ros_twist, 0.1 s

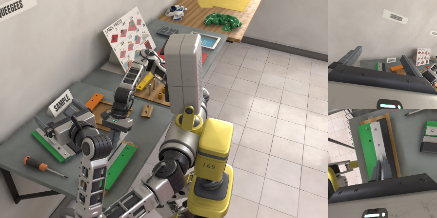R 328 55 943, 5 45 -89, 99 -11 0, 7. L 398 259 1258, 86 -50 -7, -50 -87 2, 110. Base. Camera -77 853 1861, 19 -75 -63, -96 -29 5

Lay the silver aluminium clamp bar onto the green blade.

right_twist: {linear: {x: -0.074, y: 0.098, z: -0.041}, angular: {x: 0.00, y: 0.00, z: 0.00}}
right_gripper: {position: 0.000}
left_twist: {linear: {x: 0.000, y: 0.000, z: 0.000}, angular: {x: 0.00, y: 0.00, z: 0.00}}
left_gripper: {position: 0.110}
cmd_vel: {linear: {x: 0.000, y: 0.000}, angular: {z: 0.00}}
